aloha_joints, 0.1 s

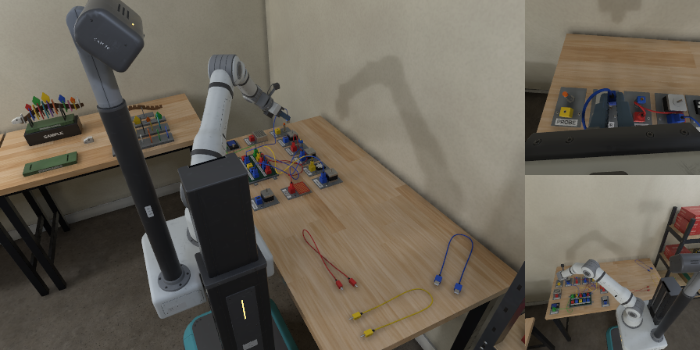R joints 34 49 82 115 -39 96, 585 -515 148, 2 -70 -71, -99 -11 9, 11. Torso joints 497. Base. Camera -747 101 910, 76 -27 -60, -38 -92 -7
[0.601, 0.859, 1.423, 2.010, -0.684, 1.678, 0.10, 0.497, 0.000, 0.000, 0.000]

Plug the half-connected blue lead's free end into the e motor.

[0.596, 0.934, 1.351, 1.991, -0.698, 1.812, 0.00, 0.497, 0.000, 0.000, 0.000]
